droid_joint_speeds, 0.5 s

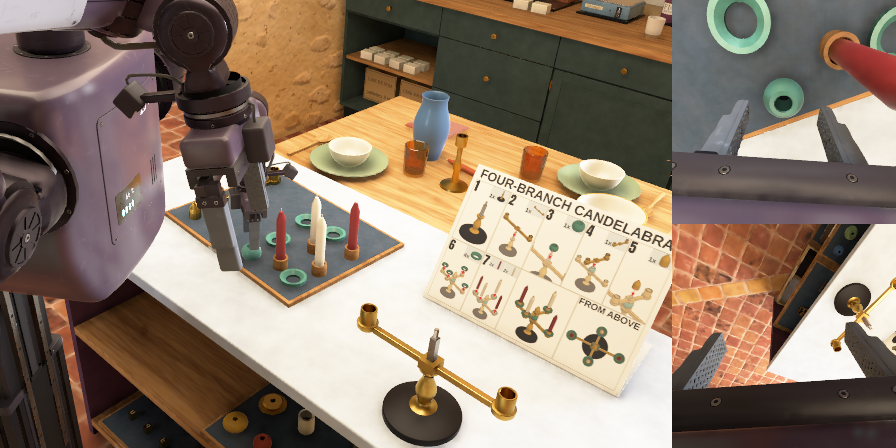R joints 169 39 -110 137 -67 53 -171, 298 -115 495, 20 0 -98, 0 100 0, 110. L joints 77 119 -123 113 -46 -10 -77, 151 511 71, 0 0 -100, 41 -91 0, 63. Torso joints 834. Base. Camera 446 -691 866, -8 85 -52, 99 13 6

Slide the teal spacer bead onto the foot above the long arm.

[0.00, 0.00, 0.00, 0.00, 0.00, 0.00, 0.00, 0.00, 0.01, -0.11, -0.13, -0.08, 0.13, 0.00, 0.01, 0.43, 0.000, 0.000, 0.000, 0.000]
